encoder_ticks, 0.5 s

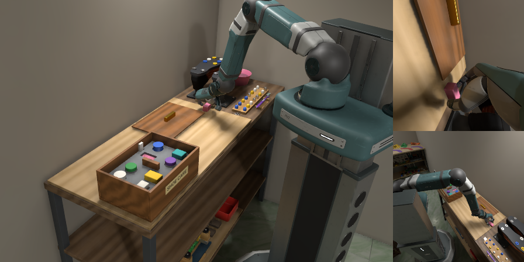R joints 99 70 91 -33 -50, -62 -631 37, -52 -30 -80, 48 -88 2, 22, tips 15 21 124, 15 73 125, 6 43 74. Torso joints 770. Base. Camera 923 529 774, -54 -68 -50, -79 61 4
3180,2846,3086,1675,1476,22,15,21,124,15,73,125,6,43,74,770,0,0,2048

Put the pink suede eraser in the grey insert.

3181,2848,3077,1688,1474,16,15,26,124,15,68,125,7,43,74,770,0,0,2048
